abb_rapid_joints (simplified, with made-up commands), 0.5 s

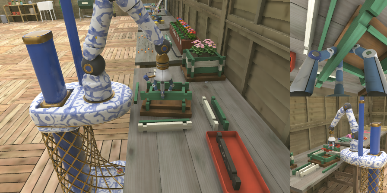R joints 14 15 17 132 -9 34 -73, 389 8 143, 0 -1 -100, 12 99 -1, 27, tips 0 -12 147, 21 15 147, -21 16 147. Torso joints 588. Base. Camera 321 -915 661, -2 87 -49, 100 0 -5
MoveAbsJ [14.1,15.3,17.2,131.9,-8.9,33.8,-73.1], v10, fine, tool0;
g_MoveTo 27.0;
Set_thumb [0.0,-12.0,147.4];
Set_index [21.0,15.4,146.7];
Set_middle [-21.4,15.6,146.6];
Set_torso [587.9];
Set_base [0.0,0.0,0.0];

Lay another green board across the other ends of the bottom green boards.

MoveAbsJ [7.1,19.2,17.3,131.1,-10.7,31.1,-62.8], v100, fine, tool0;
g_MoveTo 12.1;
Set_thumb [0.0,3.0,139.6];
Set_index [17.9,4.8,144.0];
Set_middle [-19.0,5.3,144.2];
Set_base [-0.1,0.0,0.0];
